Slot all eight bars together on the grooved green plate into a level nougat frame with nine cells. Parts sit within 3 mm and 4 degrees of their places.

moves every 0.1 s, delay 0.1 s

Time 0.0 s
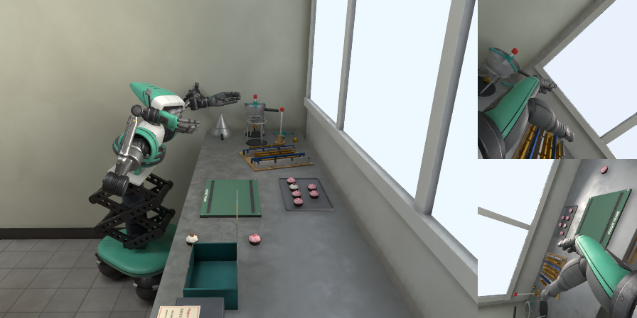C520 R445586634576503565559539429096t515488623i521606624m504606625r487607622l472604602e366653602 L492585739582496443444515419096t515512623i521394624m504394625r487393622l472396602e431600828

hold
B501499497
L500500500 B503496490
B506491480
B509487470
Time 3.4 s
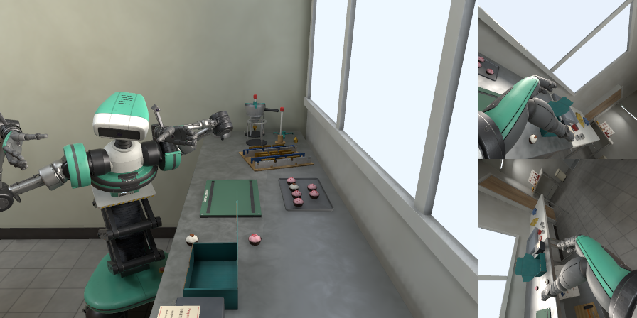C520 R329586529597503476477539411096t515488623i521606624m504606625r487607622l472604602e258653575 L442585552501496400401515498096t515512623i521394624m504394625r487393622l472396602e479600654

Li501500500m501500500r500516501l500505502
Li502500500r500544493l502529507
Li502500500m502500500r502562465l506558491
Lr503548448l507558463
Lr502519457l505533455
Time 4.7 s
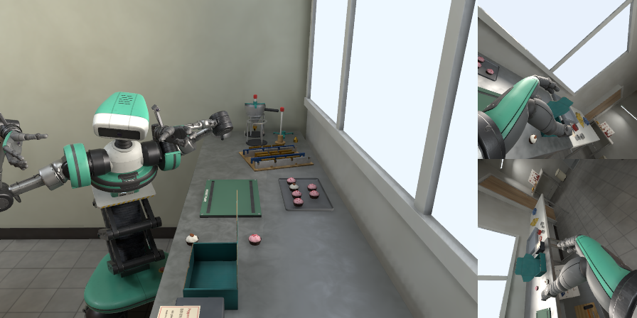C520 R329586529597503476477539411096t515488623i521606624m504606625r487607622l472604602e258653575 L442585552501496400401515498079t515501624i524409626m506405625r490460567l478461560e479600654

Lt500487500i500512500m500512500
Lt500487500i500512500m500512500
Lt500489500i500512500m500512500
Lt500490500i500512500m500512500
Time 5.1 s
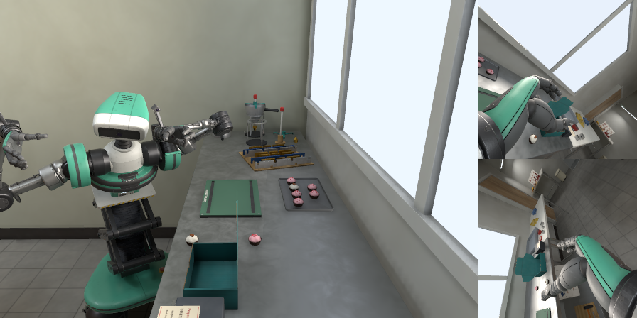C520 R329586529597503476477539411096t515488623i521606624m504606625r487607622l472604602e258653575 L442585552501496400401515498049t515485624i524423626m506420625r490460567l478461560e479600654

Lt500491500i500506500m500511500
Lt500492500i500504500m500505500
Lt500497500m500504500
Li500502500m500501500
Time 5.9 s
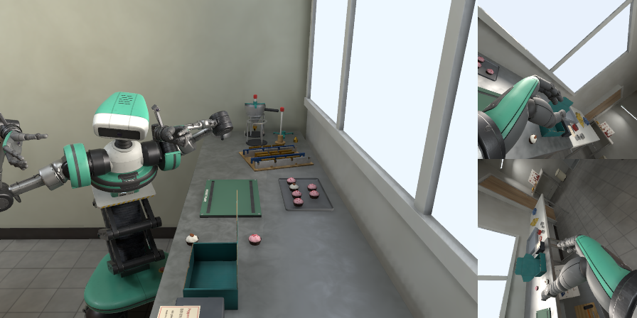C520 R329586529597503476477539411096t515488623i521606624m504606625r487607622l472604602e258653575 L442585552501496400401515498018t515470624i523437625m506436625r490460566l479461559e479600654

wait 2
R499497501 L499497501
R499492502e501494500 L499491502e502500497
R499486503499500500500e501489501 L499485503e502497497
R499480503e501483503 L499479503499500499500e501490499
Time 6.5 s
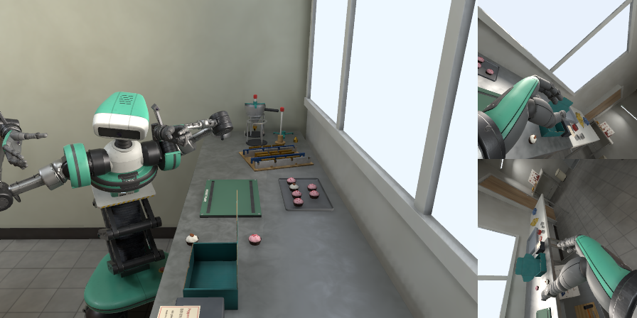C520 R329585529597503476477540411096t515488623i521606624m504606625r487607622l472604602e258652574 L442584552501496400401515499021t515471624i524435625m506436625r490460566l479461560e480600653

R499478502e500480504 L499478502e499485500
R499473501500500499500e499474505 L499473501e498480502
R499472501e498472505 L499472501e497481502
R499473501e497472505 L500473501e497481502
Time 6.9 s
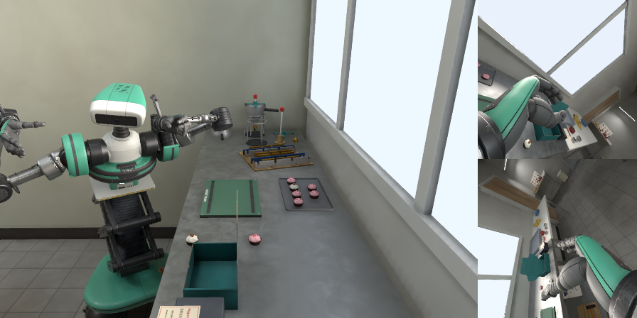C520 R329574530597502476477539411096t515488623i521606624m504606625r487607622l472604602e258642576 L442573553501495400401516498021t515471624i524435625m506436625r490460566l479461560e479594653

R500477500e498475505 L500477500e497481503
R500479499e499478505 L500479500e497481503
R500479500e499478505 L500479500e497480503
R500478501e499477505 L500478500e496479503
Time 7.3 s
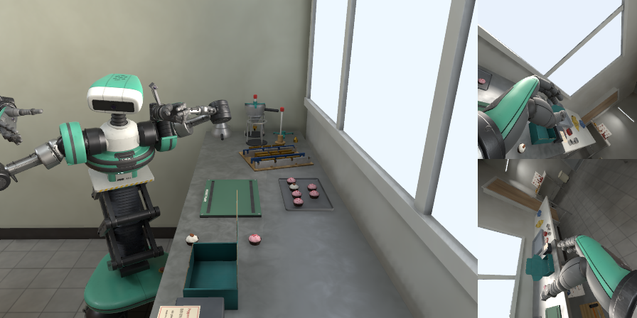C520 R329564530597502476477539411096t515488623i521606624m504606625r487607622l472604602e257631578 L442562553501495400401515498021t515471624i524435625m506436625r490460566l479461560e478586654

R500478500e498477505 L500479500e496480503
R500480499e499478504 L500480500e497481503
R500480499e499478504 L500480500e497482503
R500479500e499477504 L500479499e497482502
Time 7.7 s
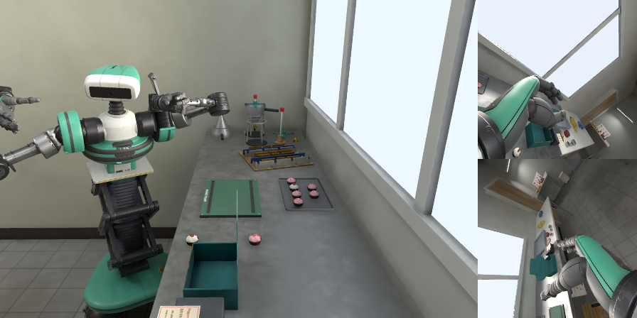C520 R329555530597502476477539411096t515488623i521606624m504606625r487607622l472604602e256622580 L442553553501495400401515498021t515471624i524435625m506436625r490460566l479461560e476577656

R501480500e499478504 L500480500e497482503
R500480500e499479503 L501481500e497482503
R500481500e499480503 L501483500e497481503
R500482500e499480503 L500482499e496479504
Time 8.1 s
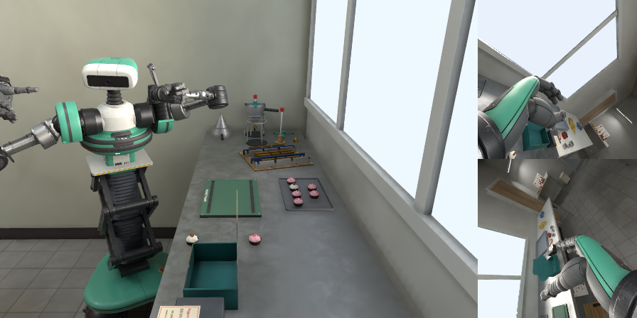C520 R329546530597502476477539411096t515488623i521606624m504606625r487607622l472604602e256612582 L442545553501495400401515498021t515471624i524435625m506436625r490460566l479461560e475569657

R500483499e500482503 L500483499e496479504
R500482499e500481502 L500482499e496478504
R500482500500500501500e500481502 L501483500e496478504
R501482500e501480502 L501482500e496478504
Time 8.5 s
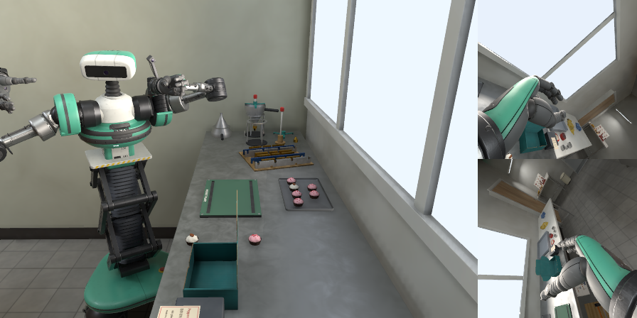C520 R329538529597502476477539411096t515488623i521606624m504606625r487607622l472604602e256604583 L442537553501495400401515498021t515471624i524435625m506436625r490460566l479461560e473560659

R501481499e502480502 L501481500e496476504
R501483499e503483502 L501483499e496475504
R501488499e504488501 L501489499501500501500e497479503
R501493499e504493500 L501494499e498487502
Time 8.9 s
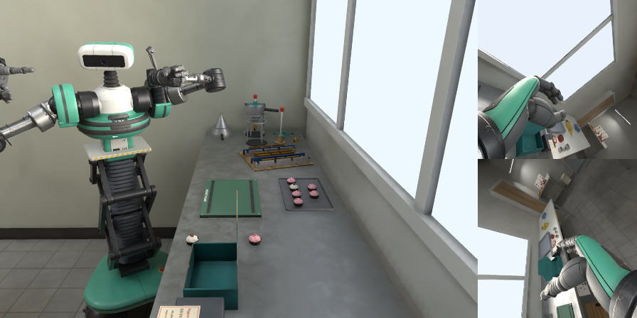C520 R329530529597503476477539411096t515488623i521606624m504606625r487607622l472604602e257595584 L442529552501495400401515498021t515471624i524435625m506436625r490460566l479461560e472548661

R501498499501500500500e502498499
Re501499498
hold
hold
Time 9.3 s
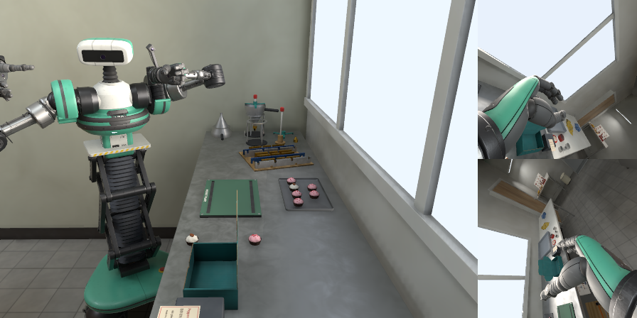C520 R330530529597503476477540411096t515488623i521606624m504606625r487607622l472604602e258595583 L442529552501496400401515499021t515471624i524435625m506436625r490460566l479461560e472547661

R499498501
hold
L500500499
L500503498501501502500
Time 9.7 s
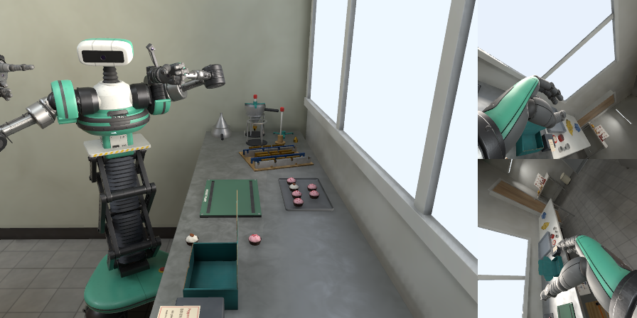C520 R329529529597503476477540411096t515488623i521606624m504606625r487607622l472604602e258595583 L442528552501496400401515499021t515471624i524435625m506436625r490460566l479461560e472547661

L500507496503502505500
L501511495504503507500
L501515493505504509500e503509499
L501519492507505511500e503513497
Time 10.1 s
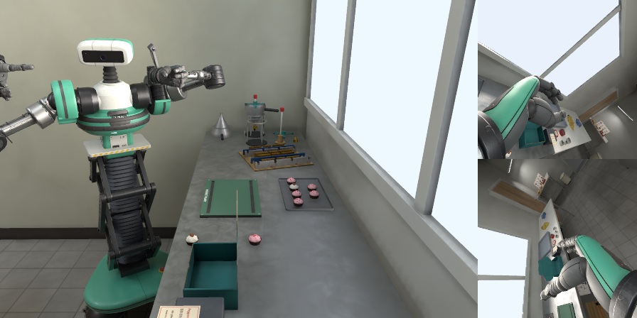C520 R329529529597503476477540411096t515488623i521606624m504606625r487607622l472604602e258595583 L442531550498499400400509502021t515471624i524435625m506436625r490460566l479461560e472548661

L500522491508506513500e503513498
L498525491508507516500e504514500
L496527491508508519500e504517499
L495528492508509521500e504518500
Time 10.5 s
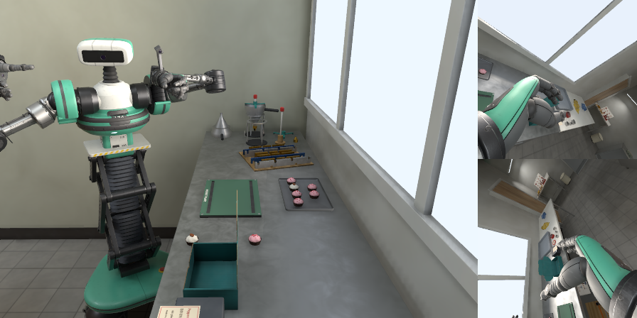C520 R329529529597503476477540411096t515488623i521606624m504606625r487607622l472604602e258595583 L441543546487510401402485511021t515471624i524435625m506436625r490460566l479461560e473556660

L493529493508510524500e503519500
L491530494508511527500e504523502
R500499500 L489526496507512529500e503522503
L488523498506512531500e503523505
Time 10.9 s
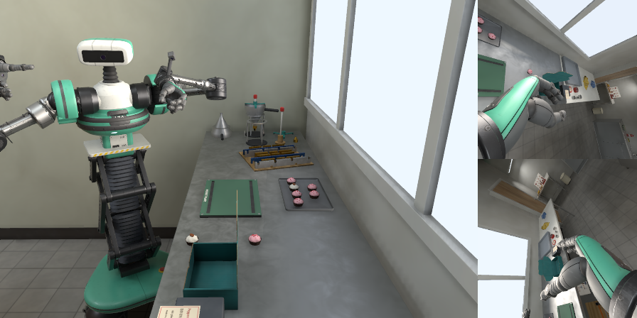C520 R329529529597503476477540411096t515488623i521606624m504606625r487607622l472604602e258595583 L437556543468514406417449521021t515471624i524435625m506436625r490460566l479461560e475565660

L489517499505511534500e502526504
L490513501503511537500e501528505
L494506502501509539500e501528509
L500498504499508541500e500527511
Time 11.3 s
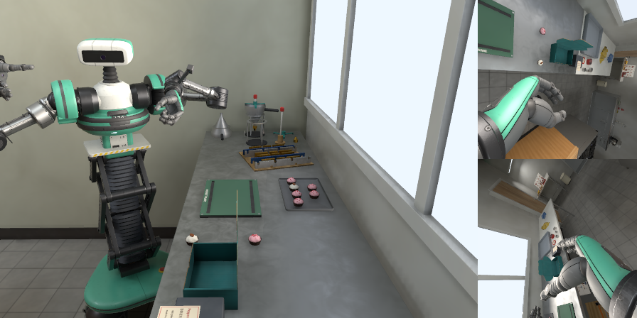C520 R329529529597503476477540411096t515488623i521606624m504606625r487607622l472604602e258595583 L432562543451502413450417526021t515471624i524435625m506435625r490460566l479461560e476573662

L508492505497506543500e499528513
L519487507496503544500e499527516
L531483508494500546500e498527517
L544482510493497547500
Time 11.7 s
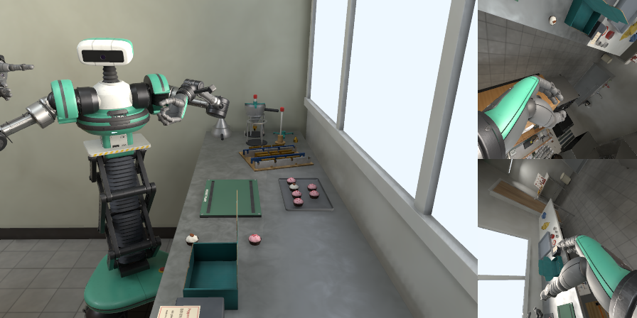C520 R329529529597503476477540411096t515488623i521606624m504606625r487607622l472604602e258595583 L436558545453469418511405530021t515471624i524435625m506435625r490460566l479461560e476585667

L558483512492494547500
L571487516491491547500
L583494522491488547500e493522525
L592502528491485547500e493518527
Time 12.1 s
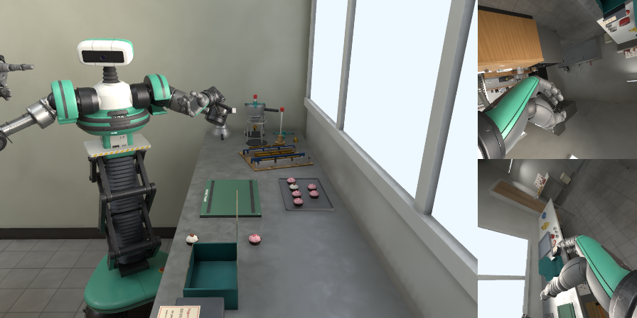C520 R329529529597503476477540411096t515488623i521606624m504606625r487607622l472604602e257595583 L466550551500439420570443543021t515471624i524435625m506435625r490460566l479461560e473598679

L599511535491482546500e492517527
L602523542492480546500e491517527
L602532550493479545500e490514528
L597541558494478543500e490511528
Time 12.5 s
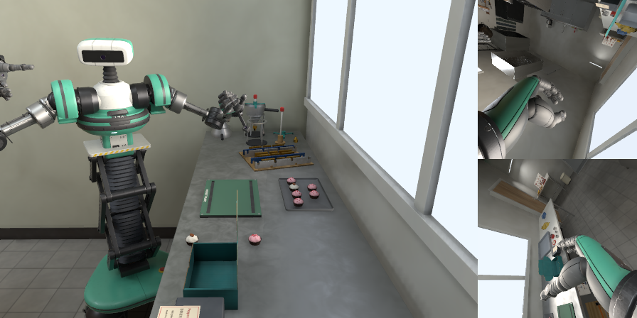C520 R329529529597503476477540411096t515488623i521606624m504606625r487607622l472604602e258595583 L505555564552449432577493563021t515471624i524435625m506435625r490460566l479461560e471602688

L590548565494478541500e490508528
L581554570495478540500
L571556573495479539500
L559556575495480538500
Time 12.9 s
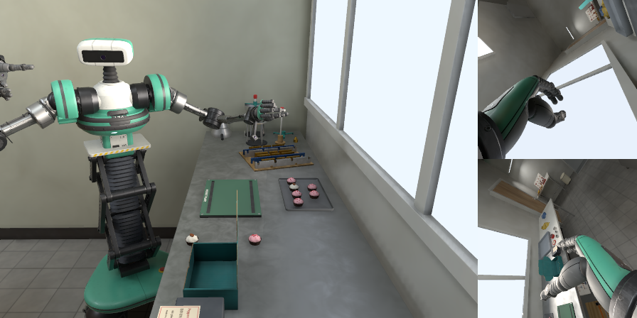C520 R329529529597503476477540411096t515488623i521606624m504606625r487607622l472604602e258595583 L550580595591496460538541583021t515471624i524435625m506435625r490460566l479461560e467605703

L547554574495481536500e491499524
L536550572495483534500e490499521
L525547568495485533500e491498520
L516541563495486530500e492495519
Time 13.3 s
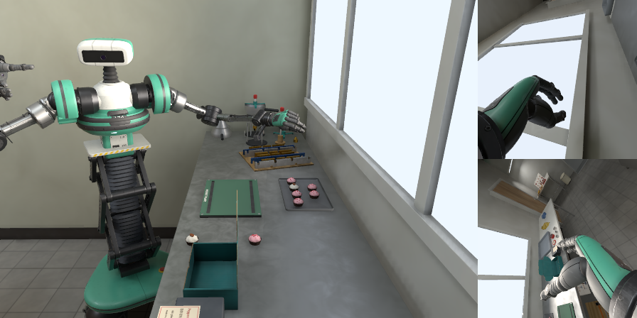C520 R329529529597503476477540411096t515488623i521606624m504606625r487607622l472604602e258595583 L569601623590538480496554584021t515471624i524435625m506435625r490460566l479461560e464604711

L509536557494488528500e493495517
L504528552494490526500
L499522547498493523500
L495514541506497519500
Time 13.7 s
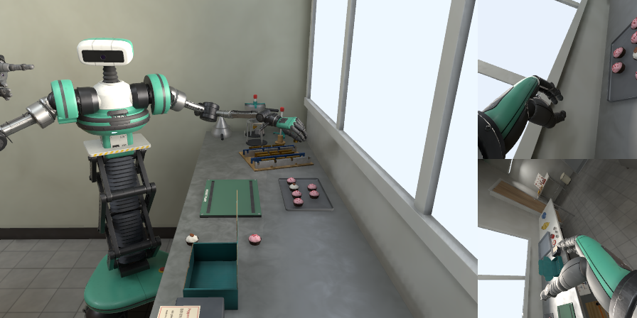C520 R329529529597503476477540411096t515488623i521606624m504606625r487607622l472604602e258595583 L573618648570571489460551576021t515471624i524435625m506435625r490460566l479461560e461600720

L492506532514503515500
L489501524517507511500
L488498517516509509500
L487497513513510508500e503487503
